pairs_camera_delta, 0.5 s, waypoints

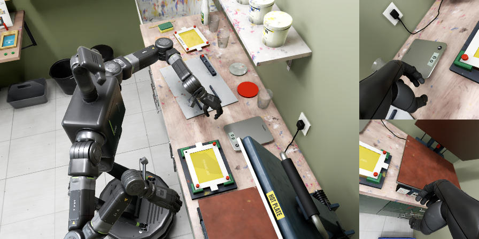R -46 328 1245, 5 61 79, 99 5 -10, 38, tips 15 20 124, 21 74 125, 4 74 126, -12 74 122, -28 76 109. L 165 -20 1629, 5 61 79, -97 -15 18, 24, tips 15 -28 124, 24 -66 126, 7 -67 125, -10 -40 66, -21 -39 59. Base. Camera 1383, -5 -61 -79

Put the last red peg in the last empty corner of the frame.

R: position x=-1 y=-1 z=+0 thumb thumb_x=+0 thumb_y=+0 thumb_z=+0 index index_x=+0 index_y=+0 index_z=+0 middle middle_x=+0 middle_y=+0 middle_z=+0 ring ring_x=+0 ring_y=+0 ring_z=+0 little little_x=+0 little_y=+0 little_z=+0 | L: position x=-8 y=-157 z=+123 rotation rx=-0.3 ry=-8.3 rz=-10.2 grip=+1 thumb thumb_x=+0 thumb_y=+0 thumb_z=+0 index index_x=+0 index_y=+0 index_z=+0 middle middle_x=+0 middle_y=+0 middle_z=+0 little little_x=+0 little_y=+0 little_z=+0 | base forward=+0 left=+0 turn_left=+0.0
